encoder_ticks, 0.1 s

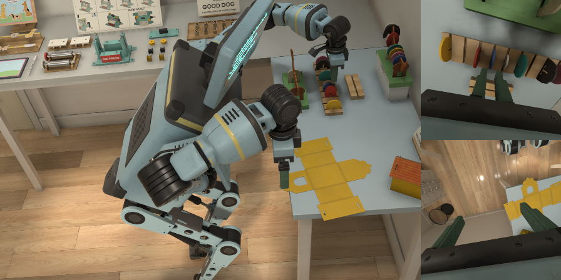R joints 49 136 21 107 -34 103 -153, 328 -354 327, 0 0 -100, 0 100 0, 110. L joints 141 47 -95 91 -80 95 -134, 569 278 85, 0 -1 -100, -1 100 -1, 16. Torso joints 260. Base. Camera 271 -1170 1268, -10 70 -71, 99 2 -12
2607,3599,2282,3271,1658,3215,312,110,3650,2578,966,3088,1143,3129,519,16,260,0,0,2048

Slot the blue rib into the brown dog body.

2606,3599,2282,3270,1658,3214,312,110,3632,2583,962,3097,1129,3111,523,16,260,0,0,2048
